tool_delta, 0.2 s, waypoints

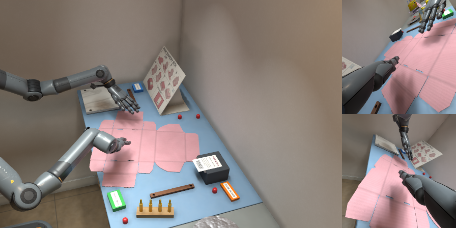R -215 1142 1170, -3 100 5, 28 -4 96, 27, tips 58 103 74, 33 140 100, 6 153 102, -21 141 101. L -231 1137 1524, 2 100 -6, -90 4 43, 27, tips 58 -103 74, 33 -140 100, 6 -153 102, -22 -144 97. Base. Camera 2059, 2 60 80, 100 -4 0

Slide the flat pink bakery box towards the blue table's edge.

R498500523500500500501t500500500i500503496r500503496 L498500523500500500500t500500500i500497496r500500500 B500500500
